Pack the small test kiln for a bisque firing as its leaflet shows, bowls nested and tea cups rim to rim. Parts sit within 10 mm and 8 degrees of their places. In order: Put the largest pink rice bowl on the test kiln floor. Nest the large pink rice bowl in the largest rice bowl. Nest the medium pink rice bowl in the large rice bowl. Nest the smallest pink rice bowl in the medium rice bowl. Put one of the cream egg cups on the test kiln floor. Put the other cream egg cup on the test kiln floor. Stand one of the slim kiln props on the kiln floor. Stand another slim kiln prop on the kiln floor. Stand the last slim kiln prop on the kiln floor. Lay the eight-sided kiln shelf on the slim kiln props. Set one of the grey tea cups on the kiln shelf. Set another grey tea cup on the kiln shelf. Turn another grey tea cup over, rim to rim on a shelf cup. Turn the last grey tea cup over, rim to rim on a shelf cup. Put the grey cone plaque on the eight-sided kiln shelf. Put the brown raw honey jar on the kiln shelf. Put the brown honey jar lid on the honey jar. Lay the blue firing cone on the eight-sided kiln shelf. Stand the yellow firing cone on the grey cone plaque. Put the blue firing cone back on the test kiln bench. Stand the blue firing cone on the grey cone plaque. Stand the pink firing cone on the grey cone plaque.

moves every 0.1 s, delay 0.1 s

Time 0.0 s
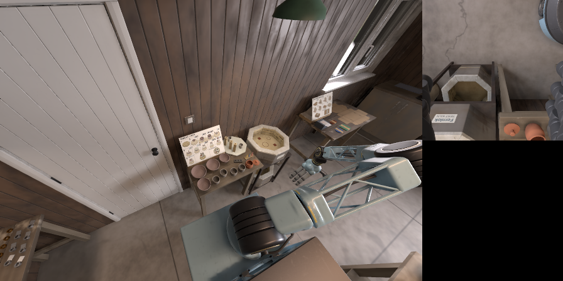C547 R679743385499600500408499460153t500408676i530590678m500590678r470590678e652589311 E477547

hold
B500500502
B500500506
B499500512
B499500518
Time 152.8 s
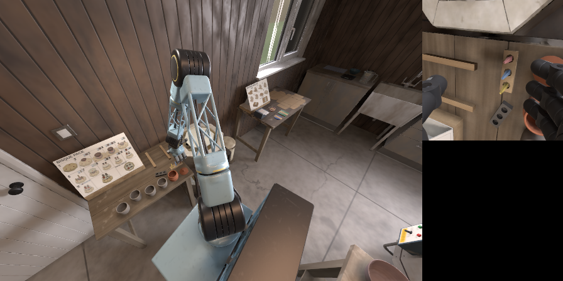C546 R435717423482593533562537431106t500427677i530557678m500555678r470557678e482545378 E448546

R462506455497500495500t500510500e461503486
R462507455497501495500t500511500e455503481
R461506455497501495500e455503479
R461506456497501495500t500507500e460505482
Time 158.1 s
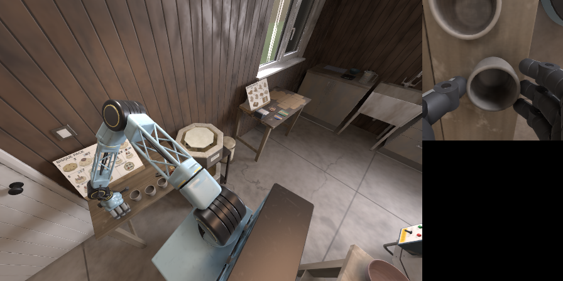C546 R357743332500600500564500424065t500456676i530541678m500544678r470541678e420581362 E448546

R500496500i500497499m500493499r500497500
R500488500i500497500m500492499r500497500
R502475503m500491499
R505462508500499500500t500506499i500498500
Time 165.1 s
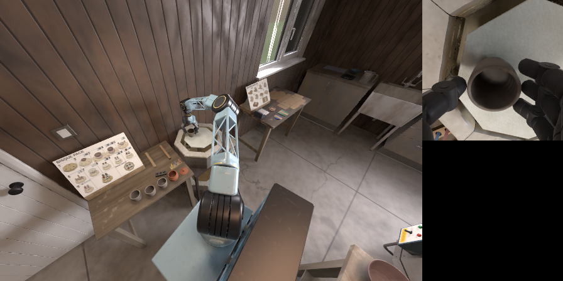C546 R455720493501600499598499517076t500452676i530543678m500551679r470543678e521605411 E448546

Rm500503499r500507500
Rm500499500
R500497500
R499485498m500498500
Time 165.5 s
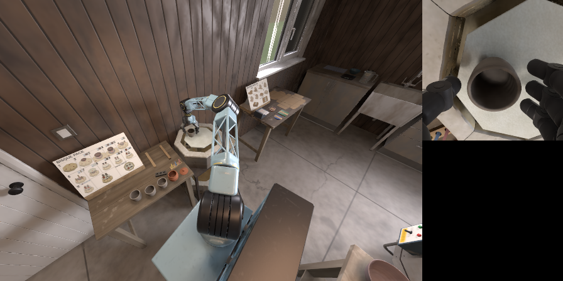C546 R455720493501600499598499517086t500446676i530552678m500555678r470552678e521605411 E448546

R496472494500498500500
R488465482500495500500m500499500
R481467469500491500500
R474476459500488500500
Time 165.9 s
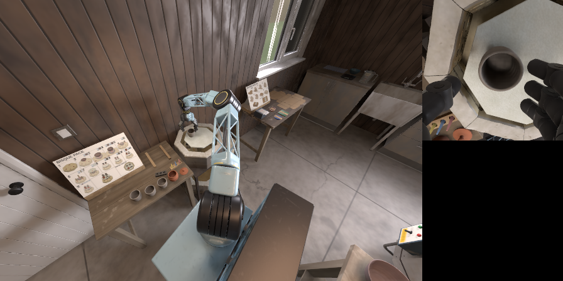C546 R451709488501600499598499522084t500446676i530552678m500553678r470552678e522599410 E448546

R470486454500487500500
R468496451499486500500
R468500451499486500500
R469503451499486500500
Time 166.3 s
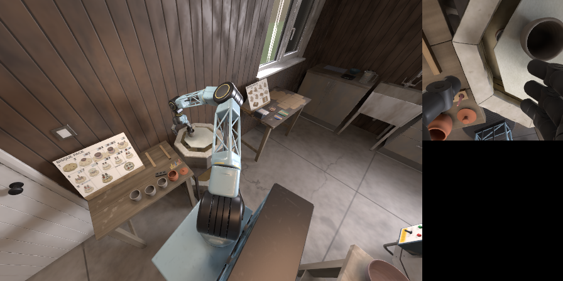C546 R440704470501600500592499540084t500446676i530552678m500553678r470552678e523588406 E448546

R469505452499486500500
R469508452499486500500
R469509452500487500500
R469510452500487500500
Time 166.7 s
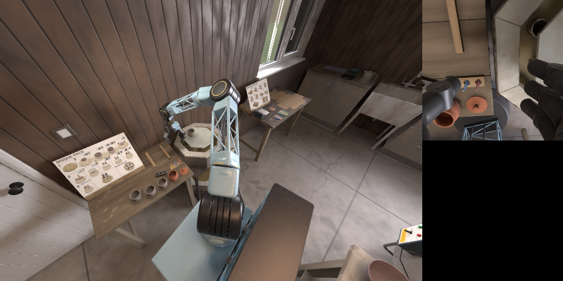C546 R427707450501600500582499557084t500446676i530552678m500553678r470552678e519584405 E448546

R469511452499486501500
R469511452499486501500
R470511452499486500500
R469511452500487500500
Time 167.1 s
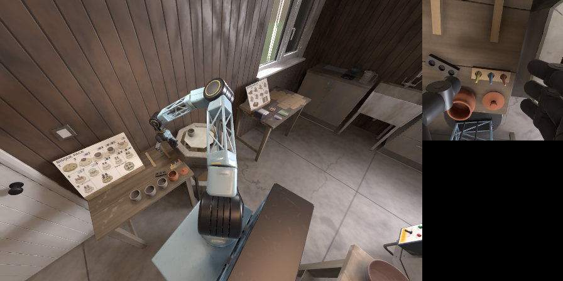C546 R415711430501600500569499572084t500446676i530552678m500553678r470552678e511583405 E448546

R469512452500487500500
R469511452500486501500
R469511452499486501500
R469511452499486500500
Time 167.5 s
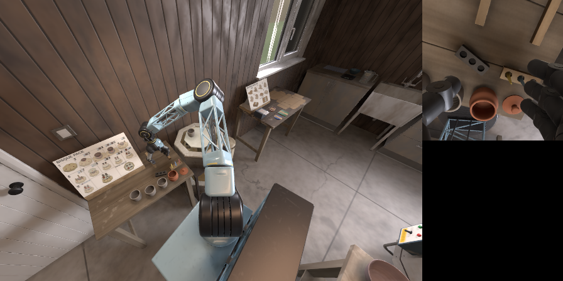C546 R402716411501600501554499584084t500446676i530552678m500553678r470552678e500583405 E448546

R470511452499487500500
R469511453500487500500
R470511452500487501500
R469511452500486501500
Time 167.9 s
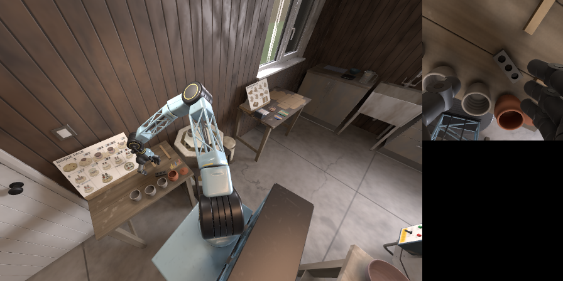C546 R390721391501600500537499593084t500446676i530552678m500553678r470552678e486586404 E448546

R469511452500486501500
R469511453500486500500e462515493
R470511452499487500500
R470511453499487500500
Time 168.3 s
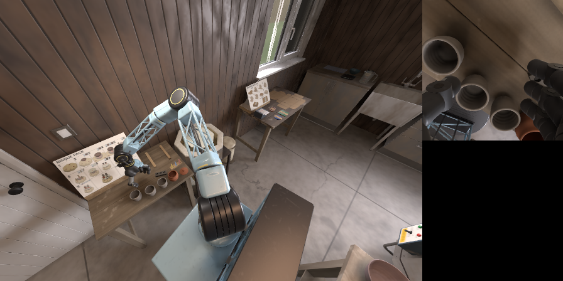C546 R377725372501600500518499598084t500446676i530552678m500553678r470552678e470590401 E448546

R472510456500487501500
R477509464500490501500
R485506475500493500500
R493502488
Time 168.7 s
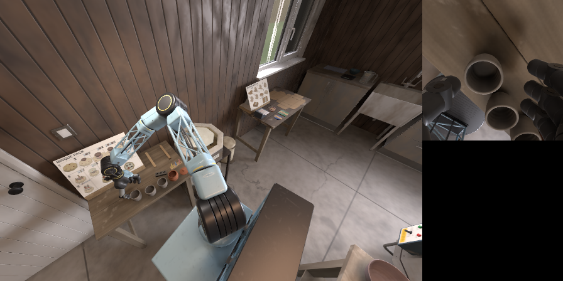C546 R367729356500600500502500600084t500446676i530552678m500553678r470552678e455595397 E448546

hold
hold
hold
R505508500500502501500
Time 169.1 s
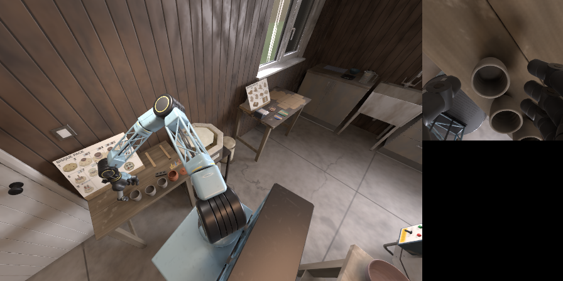C546 R366729354501600500500500600084t500446676i530552678m500553678r470552678e452596395 E448546

R509516498500505501500
R512524498499506500500
R509526499499506500500
R506523500
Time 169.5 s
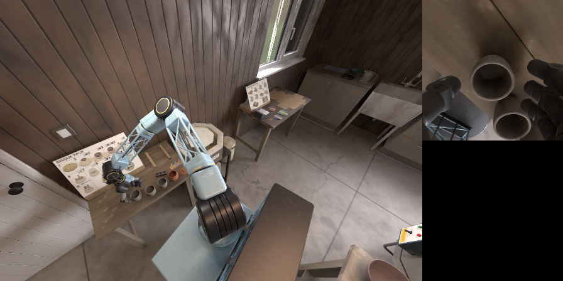C546 R369737353500600500507500600084t500446676i530552678m500553678r470552678e452599396 E448546

R502516500
R501509500
hold
R500500500
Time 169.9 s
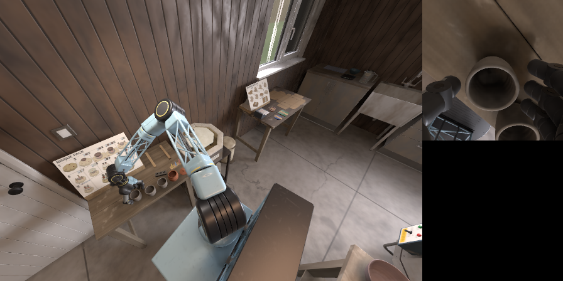C546 R370743353500600499509501600084t500446676i530552678m500553678r470552678e451603396 E448546

hold
Rt500502500i500498500m500498500r500498500
Rt500505500i500494500m500495500r500495500
Rt500509500i500491500m500491500r500491500
Rt500511500i500489500m500489500r500489500
Rt500512500i500489500m500488500r500488500
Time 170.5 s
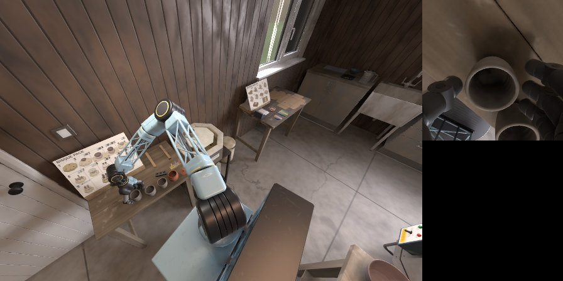C546 R370742353500600499509501600076t500449676i530548678m500549678r470548678e451603396 E448546

Rt500502500i500499500m500499500r500499500
Rt500503499i500501500m500499500r500501500
Rt500505499i500501500m500497500r500502500
Rt500505499
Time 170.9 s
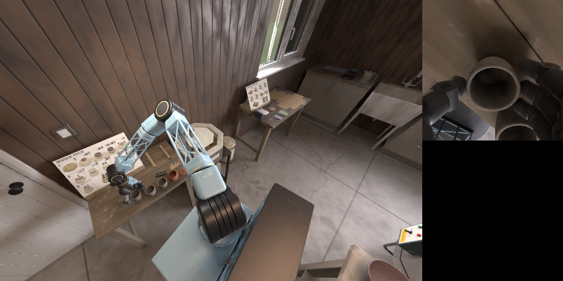C546 R370742353500600500509500600067t500455676i530542678m500545678r470542678e451603396 E448546

Rt500507499i500497500m500494499r500497500
R500498500i500497500m500493499
R500491500
R500481501i500498500m500492499r500498500e507488501
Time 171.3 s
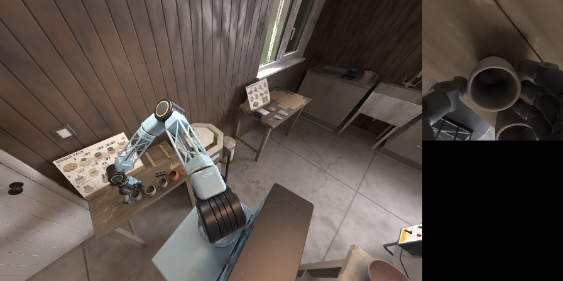C546 R370742353500600500509500600066t500456675i530539678m500545678r470540678e451603396 E448546

R502466503i500498500m500491499e511479500
R504455506t500506500r500498500e518471501
R508447511e525466501
R513447518500499499500e531465502
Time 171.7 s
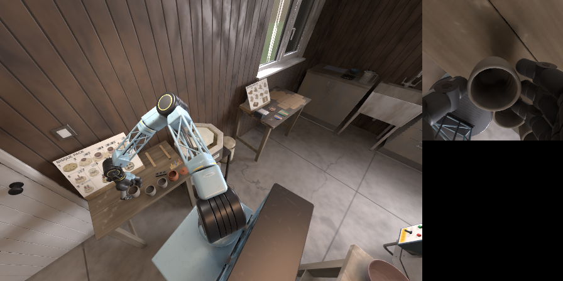C546 R371730354500600500509500600065t500456676i530538678m500545678r470538678e456595397 E448546

R518450525500498499500e537469504
R521455531
R525463538500498500500
R528469542500498500500
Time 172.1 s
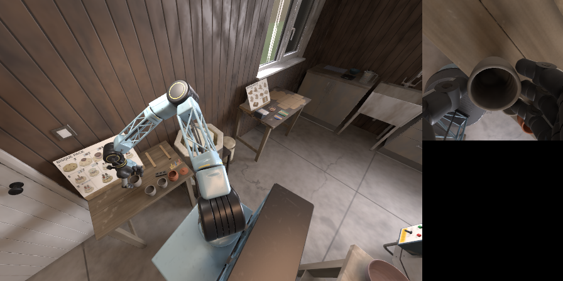C546 R377710364500600500507500600065t500457676i530537678m500545678r470537678e471582398 E448546

R531475544500498499500
R531480546500498499500
R532485548500498499500
R532489549500498500500
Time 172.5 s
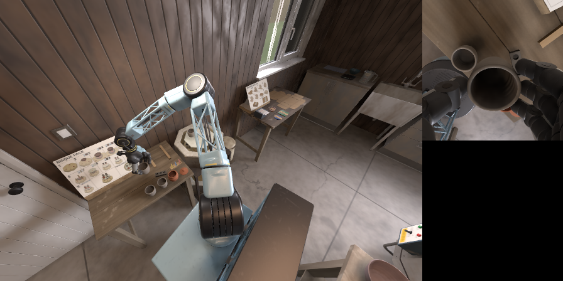C546 R391698384500600500504500600065t500457676i530537678m500545678r470537678e489575400 E448546

R533492549500498500500
R533495549500498500500e539506505
R533497549500498499500
R534498549500497499500
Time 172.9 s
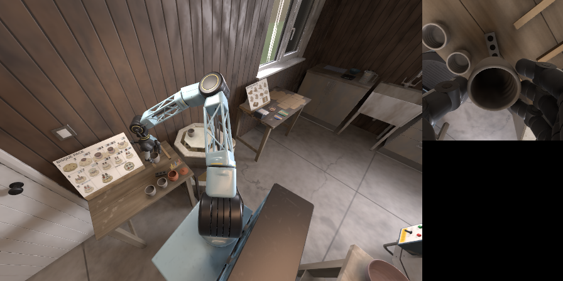C546 R404695404499600499500501600065t500457676i530537678m500545678r470537678e506575402 E448546

R534498549
R534499549501498500500
R533499549501498500500
R533498549501498500500
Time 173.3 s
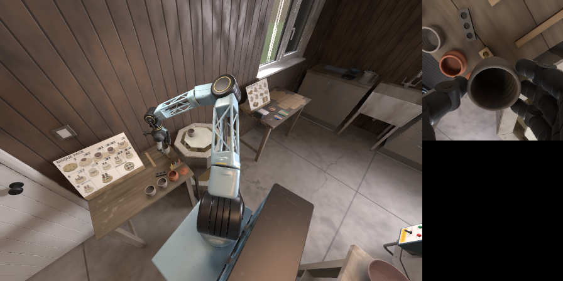C546 R418695424500600499497501600065t500457676i530537678m500545678r470537678e520578403 E448546

R533498549500498500500
R533498549500498499500
R533499549500497499500
R533498548
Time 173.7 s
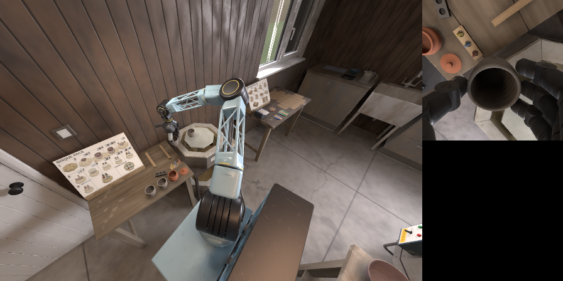C546 R431694444500600499494501600065t500457676i530537678m500545678r470537678e529582403 E448546

R534498549501498500500
R533498549501498500500
R533500549501498500500
R533501548501498500500
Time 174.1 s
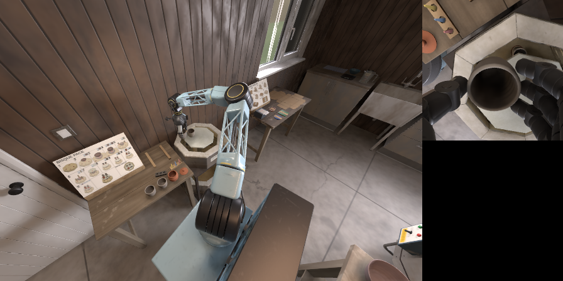C546 R445694464500600499490501600065t500457676i530537678m500545678r470537678e536587404 E448546

R533503548501498500500
R532504549501497500500
R532507548
R532510548501498499500
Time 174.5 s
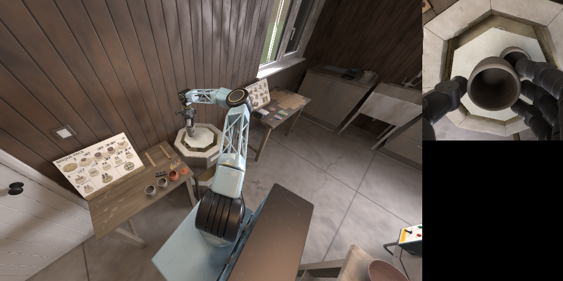C546 R458695484499600499487501599065t500457676i530537678m500545678r470537678e538595406 E448546

R532515546501498499500
R529521544501498499500
R526529538501498499500
R520535530
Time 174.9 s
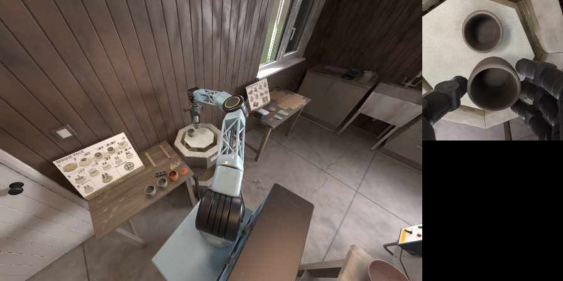C546 R471702503500600498484502599065t500457676i530537678m500545678r470537678e535606409 E448546

R511533518
R504525508
R500513502
hold
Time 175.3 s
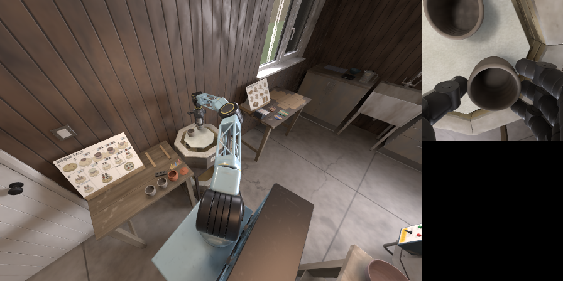C546 R475715509500600499483501599065t500457676i530537678m500545678r470537678e530618412 E448546

hold
hold
hold
hold
hold
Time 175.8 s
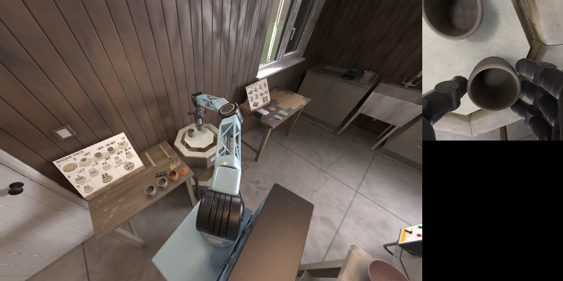C546 R475715509500600499483501599065t500457676i530537678m500545678r470537678e530618412 E448546

hold
R499501499
R499503498
R499505498
R499505498
R499505498501499501500
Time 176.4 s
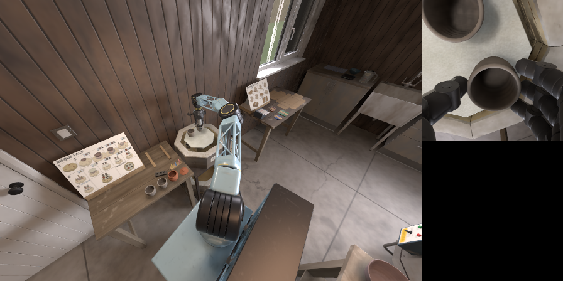C546 R475717509500600499483501599065t500457676i530537678m500545678r470537678e530619412 E448546

R500505498
R501504499
R499504499
R499504500
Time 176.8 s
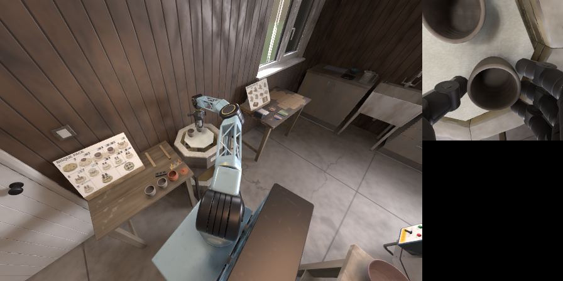C546 R475719508499600500482500598065t500457676i530537678m500545678r470537678e531619412 E448546

R500503500
hold
hold
hold
Rt500504500m500494500
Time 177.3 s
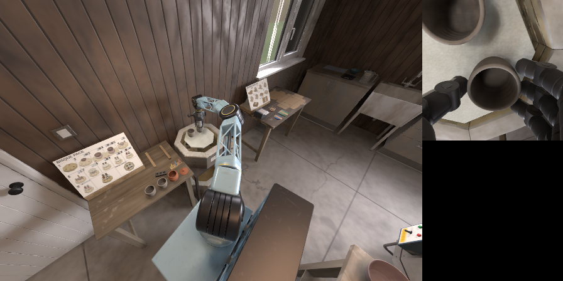C546 R475720508499600500482500598065t500457676i530537678m500545678r470537678e531620412 E448546

Rt500501500m500499500
Rt500499500i500501500m500501500r500501500
hold
Rt500499500i500502500m500501500r500502500
Rt500498500i500502500r500502500
Rt500495500i500505500m500504500r500505500
Rt500492500i500510500m500507500r500511500
Rt500492499i500512500m500508499r500512500
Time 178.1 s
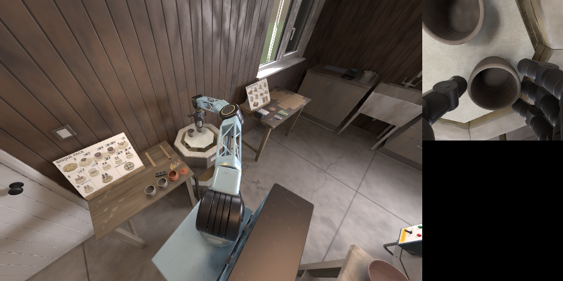C546 R475720509499600500482500598073t500453676i530541678m500549679r470541678e531620412 E448546

Rm500505499
Rt500497500m500501500
Rm500499500
R500497499m500498500
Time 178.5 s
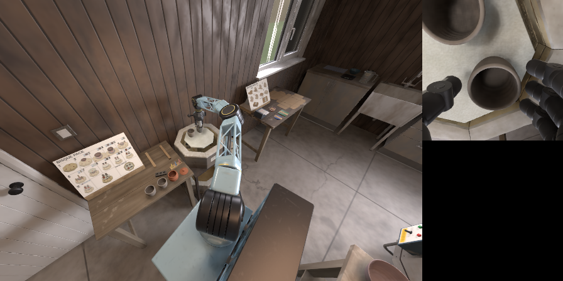C546 R475720509499600500482500598085t500446676i530551678m500554678r470551678e531620412 E448546

R500488499m500497500
R500480500m500498500
R500476500
R500480500
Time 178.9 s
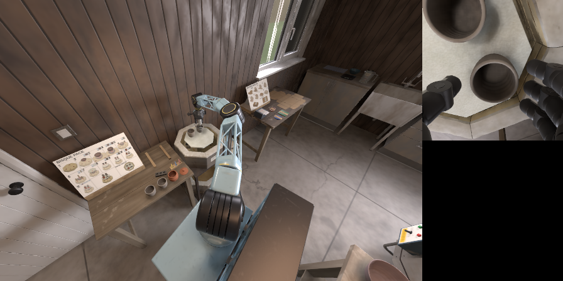C546 R475715508499600500482500598083t500446676i530551678m500552678r470551678e532618412 E448546

R500488500
hold
hold
hold
hold
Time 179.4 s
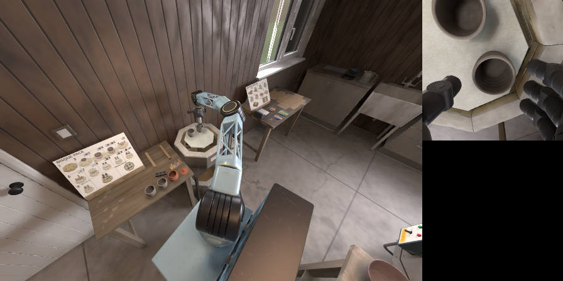C546 R475710508499600500482500598083t500446676i530551678m500552678r470551678e532615411 E448546

Rt500499500i500501500m500501500r500503500
Rt500491502i500509502m500508502r500516501
Rt500477504i500517503m500519503r500536499
Rt500465500i500531501m500532500r500554489
Rt500470498i500530499m500530498r500548485
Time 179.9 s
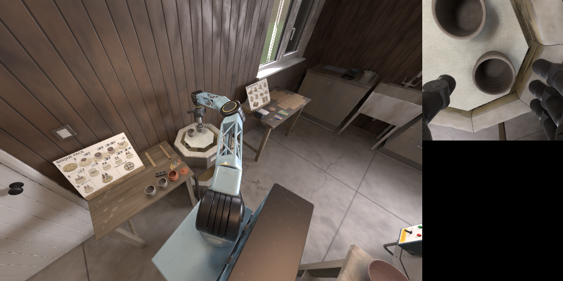C546 R475710508499600500482500598109t500433679i530563680m500565681r470576679e532615411 E448546

Rt500484497r500534484
Rt500492498i500510498r500518489
Rt500495498r500511492
Rt500496499r500507494
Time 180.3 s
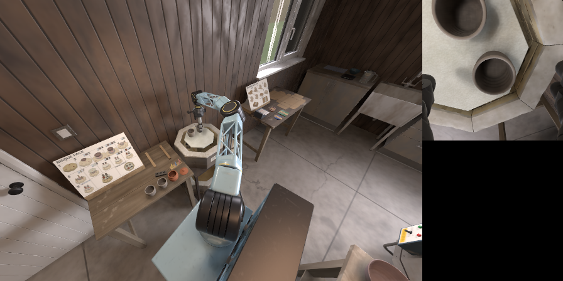C546 R475710508499600500482500598153t500410677i530590679m500590678r470619662e532615411 E448546

R497497496500499498500t500501500i500498500m500497500
R492492485501497496500t500506500i500494500m500494500
R484489472502494493500t500510500i500491500m500491500
R478490459503490489500t500511499i500490499m500490499
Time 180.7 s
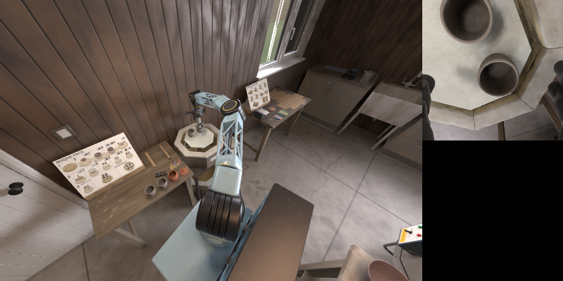C546 R473709504503600501480500598150t500412677i530586679m500585678r470624657e532612410 E448546

R473495450503488486500t500510499i500490499m500490499
R471498446504487486500t500508500i500490500m500490500
R471500445504487486500t500507500i500490500m500490500
R471501445505487486500t500506500i500489500m500489500
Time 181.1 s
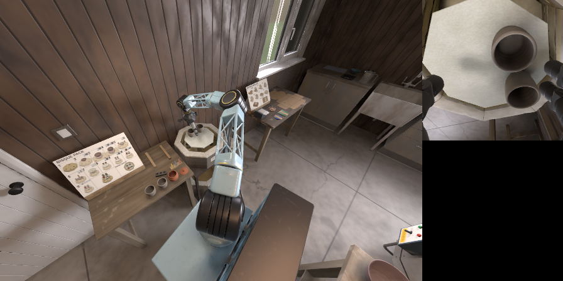C546 R463707485520598509463499593126t500423676i530573678m500573678r470624657e531598408 E448546

R470503445505487486500t500506500i500489500m500488500
R471503445506487487500t500507499i500489500m500488500e469479496
R472503445507487487500t500508499i500489500m500494500e466484497
R472504446508487488500t500508500i500495500m500495500e461485496
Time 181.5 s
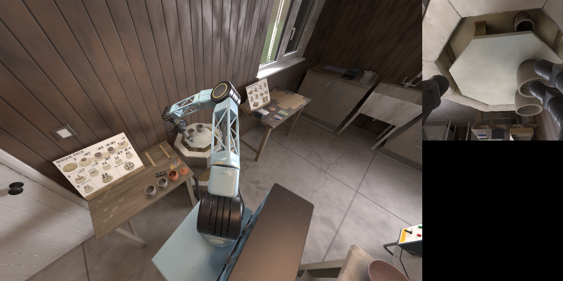C546 R452707463535591523447499585105t500431676i530560678m500559678r470624657e520587406 E448546

R471505445508487488500t500509500i500495500m500496500e455487496
R472505445508488488500t500510500i500498500m500496500e452491495
R472506445509488489500t500502500i500496500m500496500r500499501e448495495
R472506445510487489500t500498500i500499500m500499500r500501500e445499493
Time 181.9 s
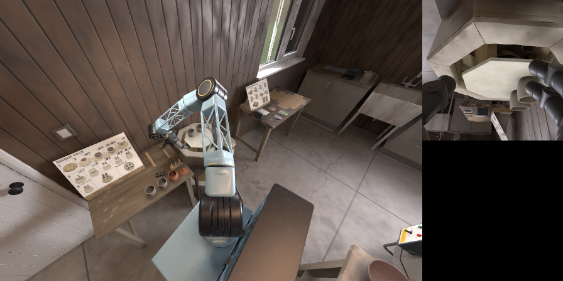C546 R441709441544580541432499573091t500440676i530554678m500554678r470624657e503581405 E448546

R472505445510487490500t500500499e443503492
R473506444510488490500t500505500e440508490
R474506445511488491500t500509500i500494500m500494500r500498502e436512487
R473506445512487491500t500501500i500501500m500500501r500500499e434516484
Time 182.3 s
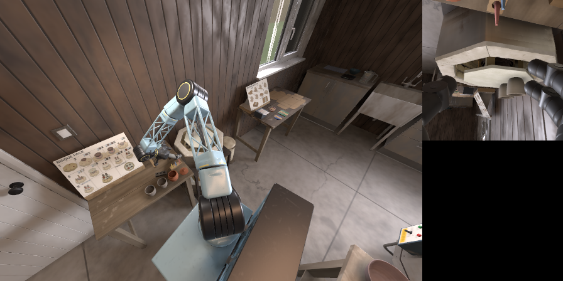C546 R430711419544566560420500559089t500441676i530553678m500553678r470624657e480582401 E448546

R473506445512487492500t500501500i500501500m500500501e434520481
R474506444513488492500m500503500r500502498e432524477
R475507445513488493500t500501500r500505496e432528472
R475508445513488493500r500505496e432531467
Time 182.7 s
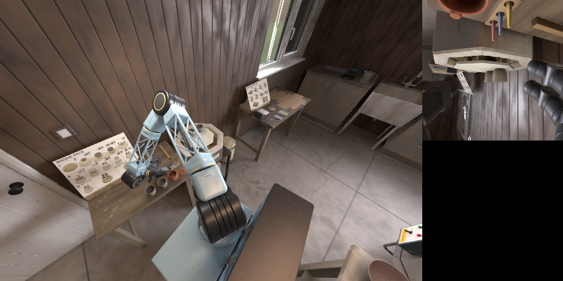C546 R419713397538549579410499543087t500443676i530553678m500553679r470621660e453589393 E448546

R475509446513487494500r500503497e434534462
R475511446514487495500e437538460
R476512449513488496500e442538456
R480512456512490497500r500503497e447528452
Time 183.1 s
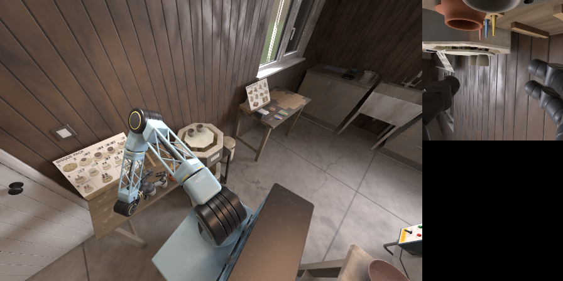C546 R409716376525531592403500526087t500444676i530553678m500554678r470623659e427603379 E448546

R483511463510492498500e452518447
R485512466509492498500e455515442
R485515467509492498500e458517439
R485518467509492499500e462518439
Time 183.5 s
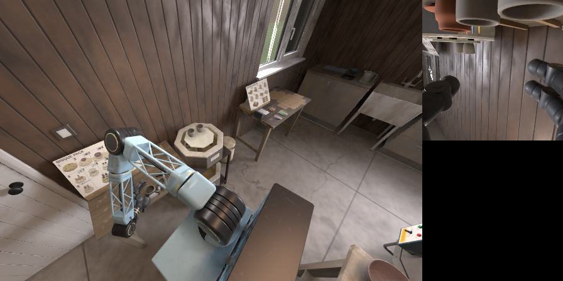C546 R401721361513516598401500514087t500444676i530553678m500554678r470622659e407612358 E448546

R485523467508492499500e466525436
R485532466508492499500e470534435
R487538470507493500500e476540439
R492535481505496500500e484532449
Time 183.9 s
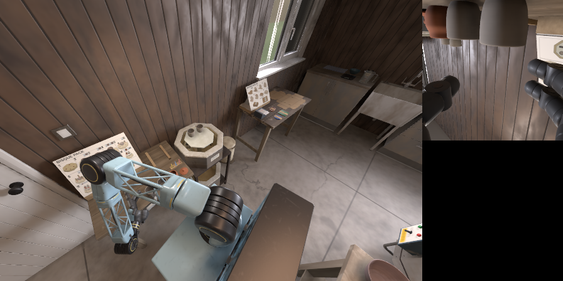C546 R395732347502503600400500502087t500444676i530553678m500554678r470622659e392623332 E448546

R496525492502498500500e491519466
R499512498e496506483
R500504500
hold
